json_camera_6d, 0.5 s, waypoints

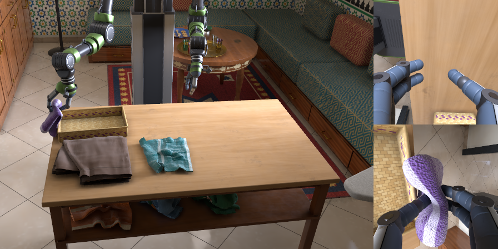R -602 -70 1832, -55 80 25, -77 -37 -52, 9, tips 0 -13 145, 12 13 146, -12 14 146. L 18 -178 2059, -22 85 48, 18 52 -84, 36, tips 0 27 145, 12 -27 146, -12 -26 146. Base. Camera 1036, 5 -85 -52
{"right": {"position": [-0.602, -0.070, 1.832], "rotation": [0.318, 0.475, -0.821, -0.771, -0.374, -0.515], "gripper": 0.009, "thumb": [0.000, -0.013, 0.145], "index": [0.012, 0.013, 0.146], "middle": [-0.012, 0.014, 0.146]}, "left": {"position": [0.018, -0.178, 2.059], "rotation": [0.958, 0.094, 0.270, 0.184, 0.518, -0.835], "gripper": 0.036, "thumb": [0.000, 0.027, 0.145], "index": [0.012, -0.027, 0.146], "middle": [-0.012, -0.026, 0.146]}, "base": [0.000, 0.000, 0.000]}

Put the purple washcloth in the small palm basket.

{"right": {"position": [-0.543, -0.045, 1.858], "rotation": [0.278, 0.484, -0.830, -0.690, -0.501, -0.523], "gripper": 0.000, "thumb": [0.000, -0.010, 0.144], "index": [0.012, 0.011, 0.145], "middle": [-0.012, 0.011, 0.145]}, "left": {"position": [0.019, -0.178, 2.059], "rotation": [0.958, 0.095, 0.270, 0.184, 0.518, -0.835], "gripper": 0.037, "thumb": [0.000, 0.027, 0.145], "index": [0.012, -0.026, 0.146], "middle": [-0.012, -0.026, 0.147]}, "base": [0.000, 0.000, 0.000]}
